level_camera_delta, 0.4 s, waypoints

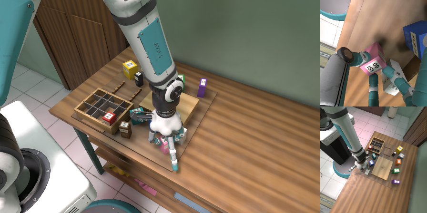R 13 605 389, 0 100 0, 85 0 53, 32, tips 0 -22 147, 112 -36 130, 14 19 147, -15 21 146, -112 -36 130. Base. Camera 685, 0 75 67, 100 1 0

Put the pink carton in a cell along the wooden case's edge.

R499503500500500500481t500506499i500500500m496495499r502497499l500500500 B500499500
